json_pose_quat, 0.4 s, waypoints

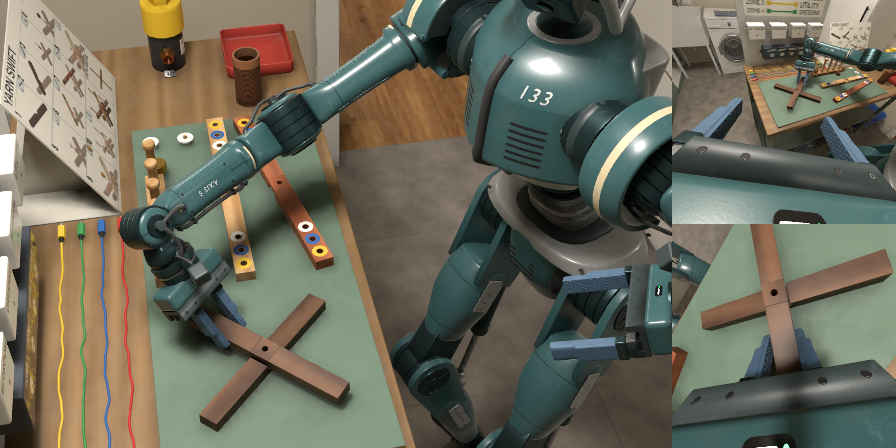R 549 -74 43, -33 47 -82, 90 42 -12, 31. L 297 346 330, 64 -66 -39, -75 -66 -11, 110. Base. Camera 937 876 1221, -38 -62 -69, -85 52 0
{"right": {"position": [0.549, -0.074, 0.043], "rotation": [0.281, -0.528, -0.793, -0.112], "gripper": 0.031}, "left": {"position": [0.297, 0.346, 0.330], "rotation": [0.183, 0.746, -0.372, 0.522], "gripper": 0.110}, "base": [0.000, 0.000, 0.000]}

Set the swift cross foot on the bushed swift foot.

{"right": {"position": [0.553, -0.073, 0.038], "rotation": [0.279, -0.528, -0.793, -0.118], "gripper": 0.000}}
